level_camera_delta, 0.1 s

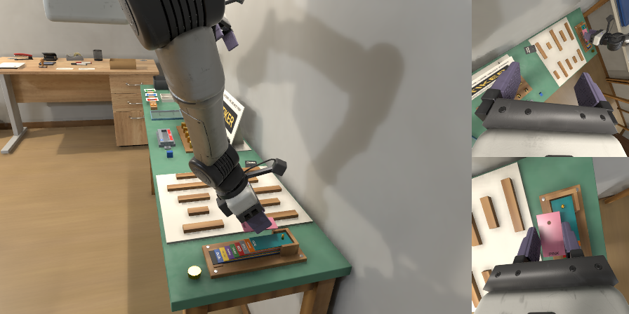R 73 408 566, 57 81 13, 22 1 -98, 39. L -29 94 1048, 45 74 -50, -44 -30 -84, 94. Base. Camera 465, 3 42 91, 100 -6 0

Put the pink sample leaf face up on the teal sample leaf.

R528502481499493503490 L500500500
